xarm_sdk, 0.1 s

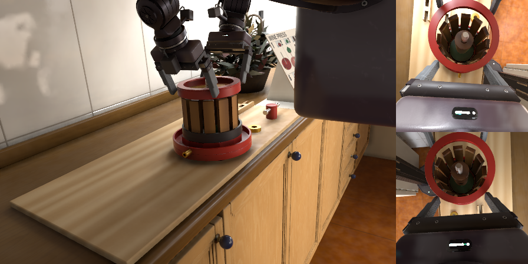R 452 -287 190, 0 44 -90, 100 0 0, 110. L 451 -144 189, -1 -43 -90, -100 -1 1, 110. Base. Camera 12 466 360, 54 -76 -35, -83 -56 -7
right.set_servo_cartesian([452.3, -287.3, 189.9, 179.7, -26.2, 90.4])
right.set_gripper_position(850)
left.set_servo_cartesian([451.5, -144.3, 188.9, 179.2, -25.7, -89.2])
left.set_gripper_position(850)
base.move(0.0, 0.0, 0.0)

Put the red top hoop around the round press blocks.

right.set_servo_cartesian([452.0, -284.2, 191.5, 180.0, -27.1, 90.2])
left.set_servo_cartesian([450.9, -150.4, 191.8, 179.8, -26.7, -89.8])
base.move(0.0, -0.3, 0.0)
